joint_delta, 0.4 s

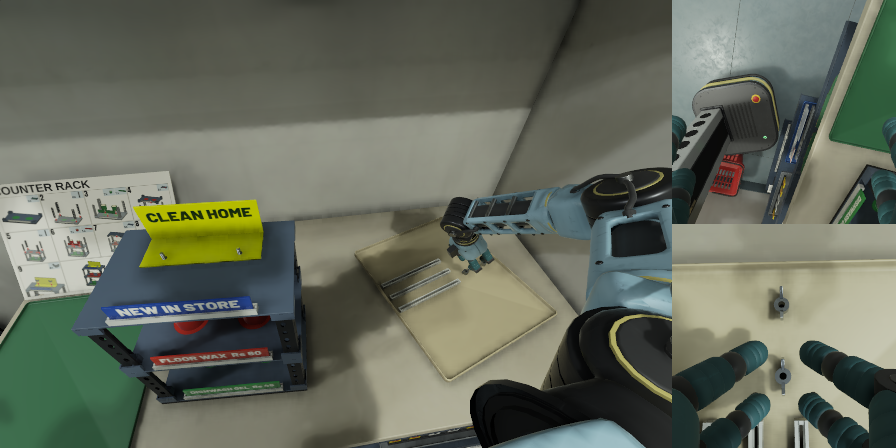R joints 77 74 -120 76 -118 57 28, 381 -633 935, -5 -50 -87, -100 10 0, 18, tips 19 -17 131, 19 17 131, -19 17 131, -19 -17 131. L joints 117 103 -118 124 -91 91 13, 332 400 1121, -1 -9 -100, 99 -17 0, 112, tips 19 66 131, 19 -66 131, -19 -66 131, -19 66 131. Torso joints 873. Base. Head -32 44. Camera 122 -44 1577, 61 -38 -70, -53 -85 0

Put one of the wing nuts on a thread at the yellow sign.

R472475496461515462494501t500500500i500500500m500501500r500500500 Lt500500500i500500500m500499500r500500500 B500500500
